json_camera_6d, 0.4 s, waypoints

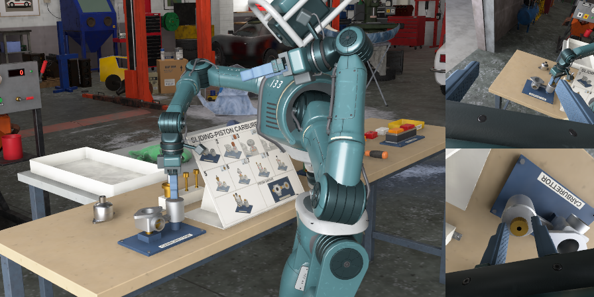R -142 129 1733, 2 97 25, 5 25 -97, 33. L 77 -157 1243, -85 20 49, 46 -16 87, 110. Base. Camera 659, -2 -97 -24
{"right": {"position": [-0.142, 0.129, 1.733], "rotation": [0.999, -0.033, 0.040, 0.047, 0.245, -0.968], "gripper": 0.033}, "left": {"position": [0.077, -0.157, 1.243], "rotation": [-0.251, -0.967, -0.044, 0.461, -0.159, 0.873], "gripper": 0.110}, "base": [0.000, 0.000, 0.000]}

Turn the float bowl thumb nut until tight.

{"right": {"position": [-0.142, 0.129, 1.733], "rotation": [0.986, -0.062, 0.152, 0.163, 0.239, -0.957], "gripper": 0.017}, "left": {"position": [0.077, -0.157, 1.243], "rotation": [-0.251, -0.967, -0.044, 0.461, -0.159, 0.873], "gripper": 0.110}, "base": [0.000, 0.000, 0.000]}
